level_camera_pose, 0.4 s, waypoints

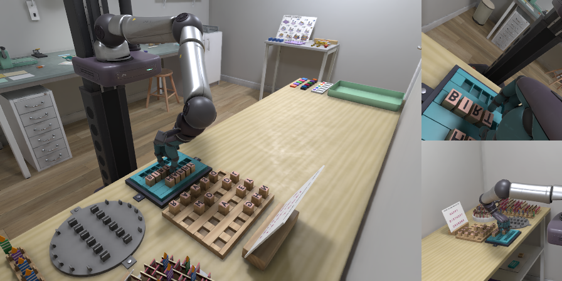R -121 454 611, -2 100 0, -77 -1 64, 14, tips 15 26 124, 15 67 125, 7 44 65, -10 42 58, -22 41 53. Camera 503, 1 51 86, 100 -2 0
R470614403498600500423499564014t500500500i500500500m500500500r500500500l500500500

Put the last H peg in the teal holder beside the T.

R473606401498600500414499552014t500500501i500501500m500500504r500499506l501498505
